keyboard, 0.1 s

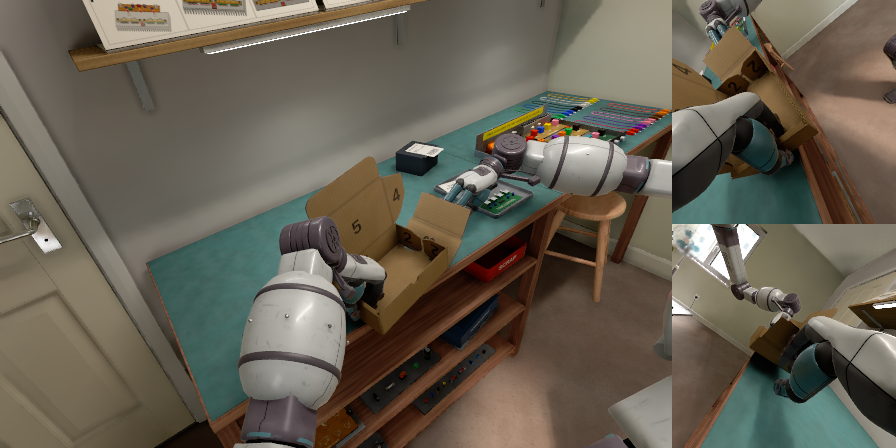R 236 557 777, -54 78 -31, -60 -62 -50, 26, tips 21 35 153, 30 81 154, 6 81 154. L -17 606 553, -15 99 0, -77 -12 -63, 4, tips 22 -44 153, 30 -68 152, 6 -67 149. Base. Camera 1431, -6 56 83, 99 11 0

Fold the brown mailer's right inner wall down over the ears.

R> a6 r7 s6 i1 l2 L> x4 thumb -1 -1 0 index 0 -1 1
